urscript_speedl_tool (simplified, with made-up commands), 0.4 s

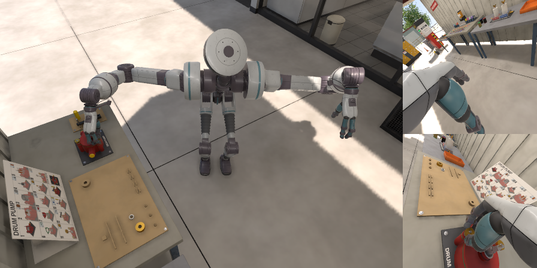R -600 1130 950, 0 100 -4, -12 -4 -99, 15, tips 18 39 153, 35 73 154, 9 77 155. L 705 971 907, 0 100 0, -2 0 100, 119, tips 21 14 152, 30 -130 154, 6 -130 154. Base. Camera 1230, 0 75 66, 100 0 0

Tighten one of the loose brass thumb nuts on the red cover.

right: speedl(in_tool([-0.001, 0.000, 0.000, 0.00, -0.03, 0.64]), a=5)
right: rq_move(254)
right: set_thumb([0.003, -0.001, 0.000])
right: set_index([-0.002, -0.003, -0.001])
right: set_middle([0.000, 0.000, 0.000])
left: speedl(in_tool([0.000, 0.000, 0.000, 0.00, 0.00, 0.00]), a=5)
left: rq_move(0)
left: set_thumb([0.000, 0.000, 0.000])
left: set_index([0.000, 0.000, 0.000])
left: set_middle([0.000, 0.000, 0.000])
set_base([0.000, 0.000, 0.000])
